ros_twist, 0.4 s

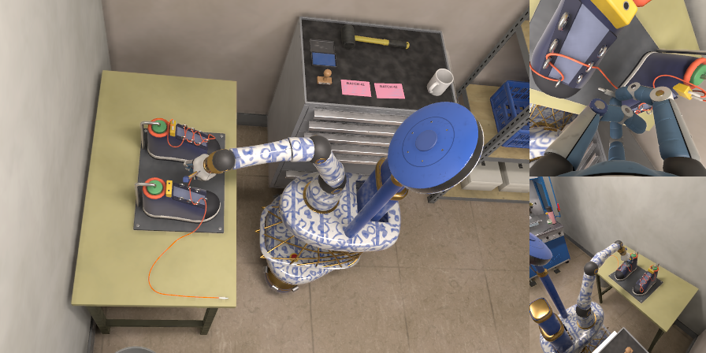R 607 64 197, 36 -25 -90, 13 -94 31, 14, tips 0 28 101, 8 1 135, -8 1 135. Base. Camera 627 930 1962, -14 -44 -89, -99 -2 17

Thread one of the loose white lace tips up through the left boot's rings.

twist: {linear: {x: 0.048, y: 0.115, z: -0.020}, angular: {x: 0.12, y: -0.23, z: -0.47}}
gripper: {position: 0.000}
thumb: {thumb_x: 0.000, thumb_y: 0.000, thumb_z: 0.000}
index: {index_x: 0.000, index_y: 0.000, index_z: 0.000}
middle: {middle_x: 0.000, middle_y: 0.000, middle_z: 0.000}
cmd_vel: {linear: {x: 0.000, y: 0.000}, angular: {z: 0.000}}
